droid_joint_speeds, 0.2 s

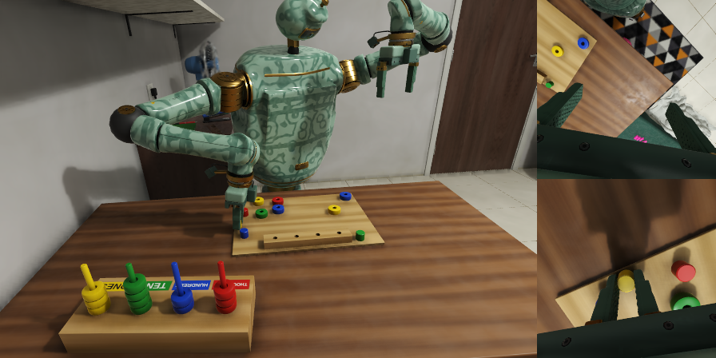R joints 81 78 -90 134 -140 103 153, 331 -342 29, -8 -11 -99, -80 61 -1, 21. L joints 131 43 -84 118 -105 128 -147, 382 167 326, 0 0 -100, 0 100 0, 110. Torso joints 216. Camera 996 -588 477, -81 42 -42, 48 87 -5

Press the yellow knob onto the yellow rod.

[0.17, 0.54, 0.19, -0.32, 0.30, -0.02, -1.31, 1.00, 0.00, 0.00, 0.00, 0.00, 0.00, 0.00, -0.01, 0.00, 0.000]
